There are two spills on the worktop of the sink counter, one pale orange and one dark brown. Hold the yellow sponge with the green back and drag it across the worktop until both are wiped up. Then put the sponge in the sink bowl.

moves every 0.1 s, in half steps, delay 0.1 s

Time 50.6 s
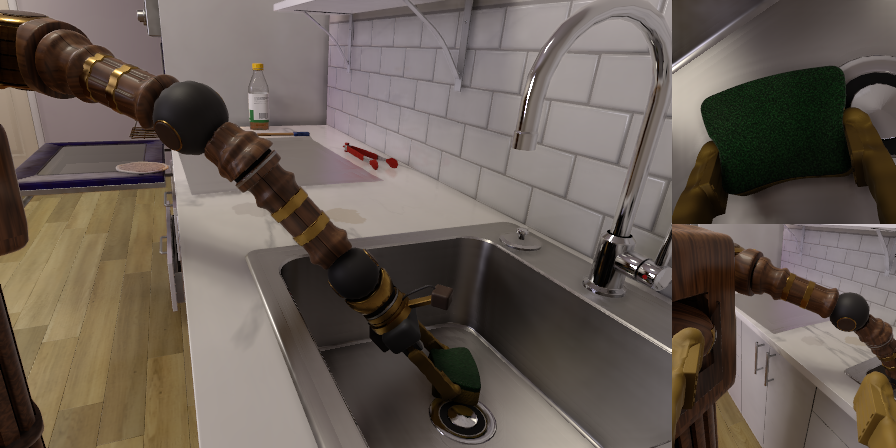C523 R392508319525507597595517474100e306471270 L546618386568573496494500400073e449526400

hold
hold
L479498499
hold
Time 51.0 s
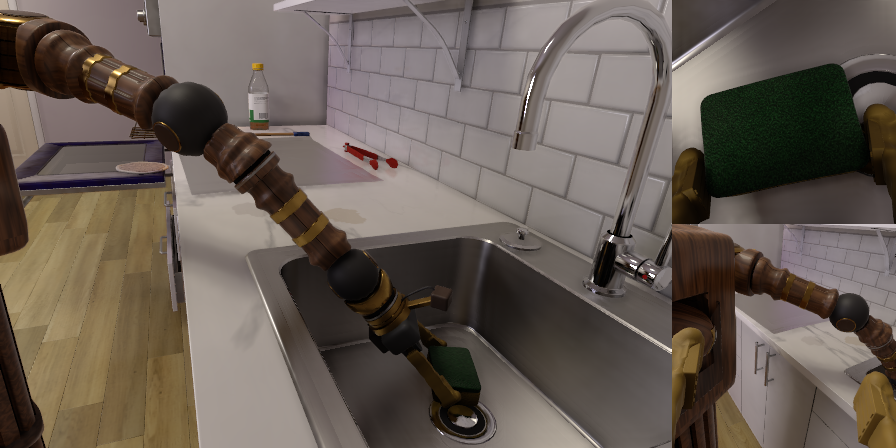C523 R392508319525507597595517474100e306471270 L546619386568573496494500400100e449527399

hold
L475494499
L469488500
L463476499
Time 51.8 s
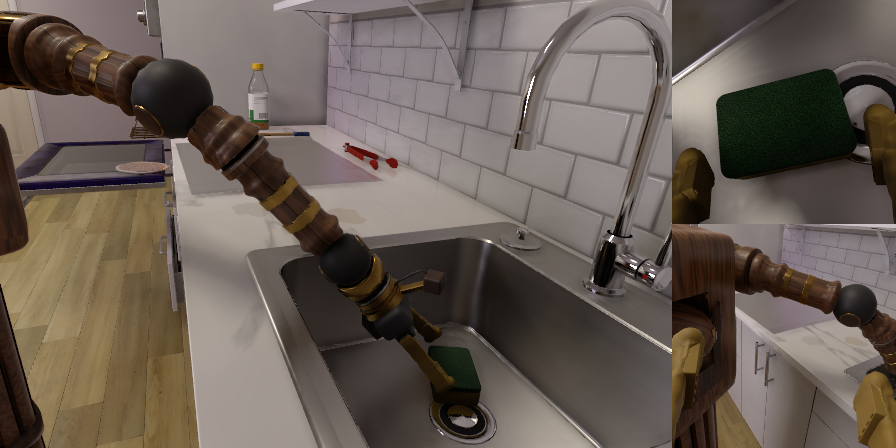C523 R392508320525507597595517474100e306471270 L542611386569572496494500400100e447520392

L466384505500500493500
L469378505501500491500
L474376505501500491500e472424476
L475382503501500491500
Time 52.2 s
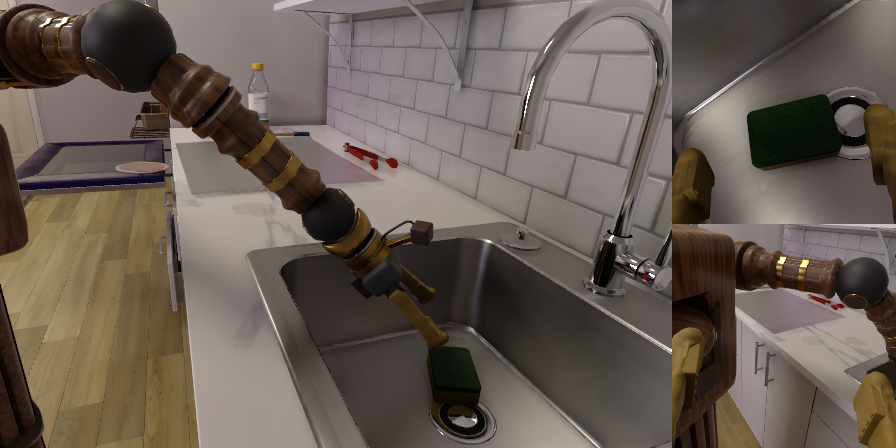C523 R392508320525507597595517474100e306471270 L538592387573568495494500400100e440505382

L477392503500500493500
L479414504499500495500
L484438504
L489464503499500497500
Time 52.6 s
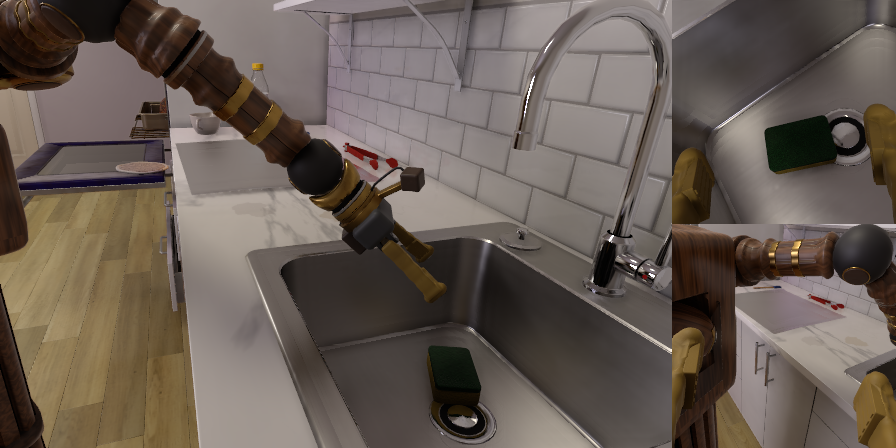C523 R392508319525507597595517474100e306471270 L536577387576565495494500400100e433493377

L492482502
hold
hold
hold
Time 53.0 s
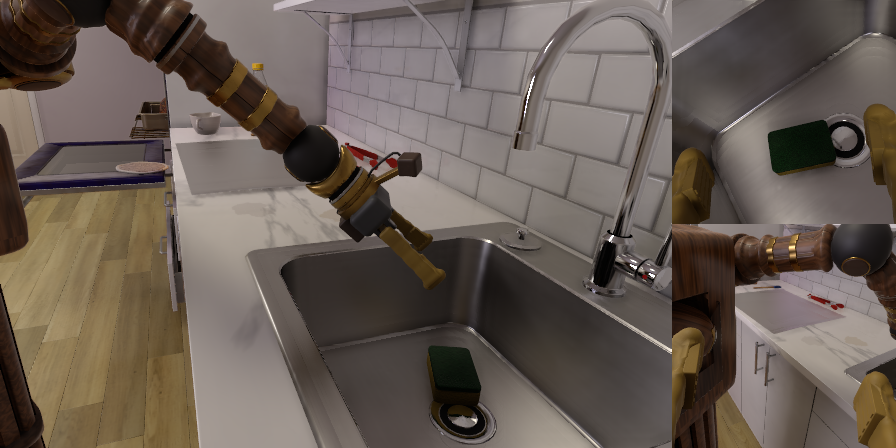C523 R392508319525507597595517474100e306471270 L535572387576564495494500400100e431489377

hold
hold
hold
L496502502
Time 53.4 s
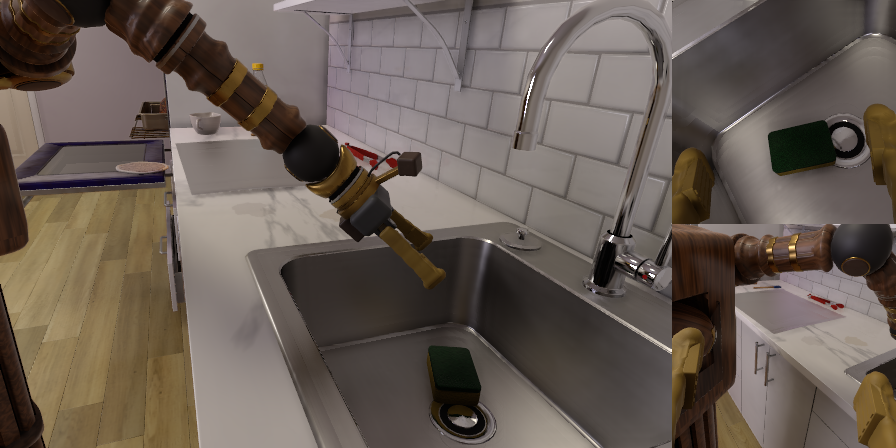C523 R392508319525507597595517474100e306471270 L535572387577564495494500400100e431489377

hold
hold
hold
hold
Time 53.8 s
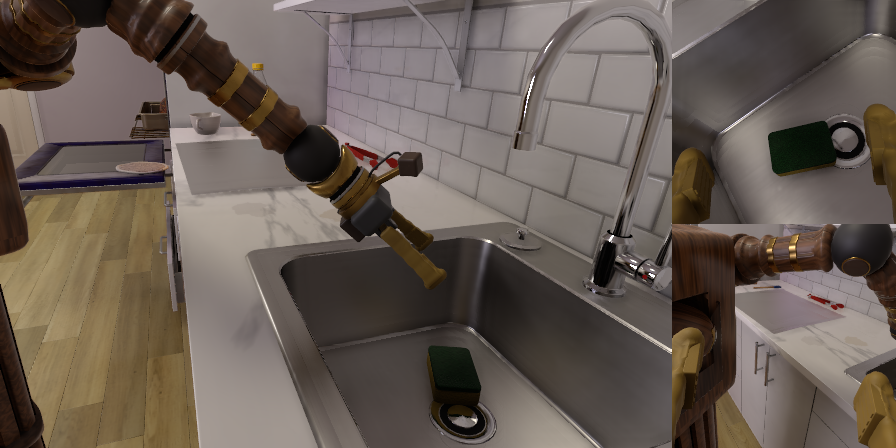C523 R392508319525507597595517474100e306471270 L535572387577564495494500400100e431489377

hold
hold
hold
hold
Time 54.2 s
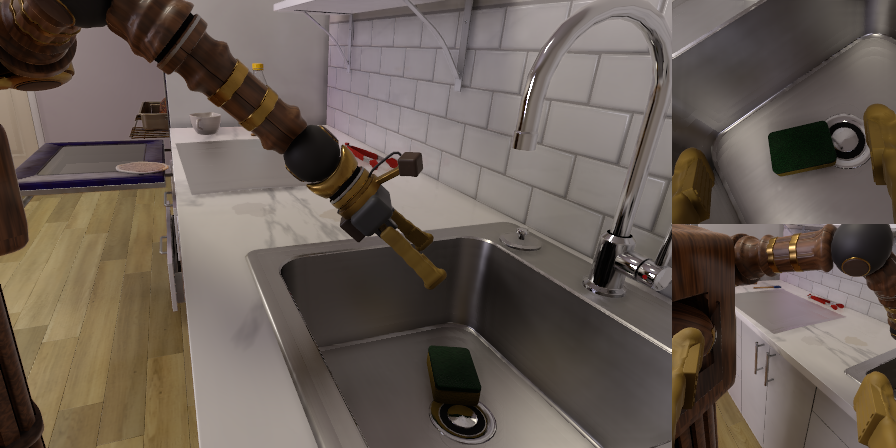C523 R392508319525507597595517474100e306471270 L535572387577564495494500400100e431489377

hold
hold
hold
hold
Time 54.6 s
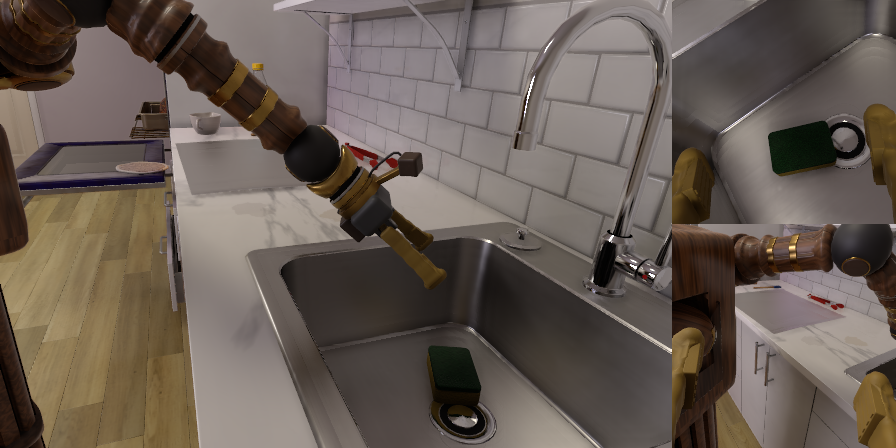C523 R392508319525507597595517474100e306471270 L535572387577564495494500400100e431489377

hold
hold
hold
hold
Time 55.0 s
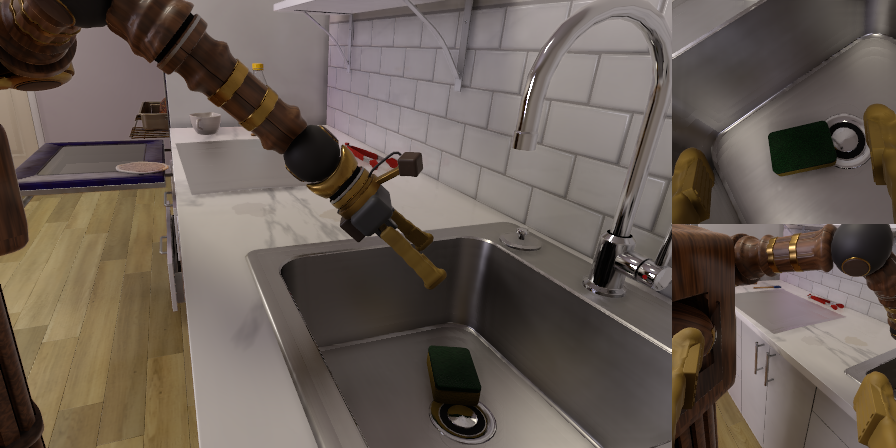C523 R392508319525507597595517474100e306471270 L535572387577564495494500400100e431489377

done
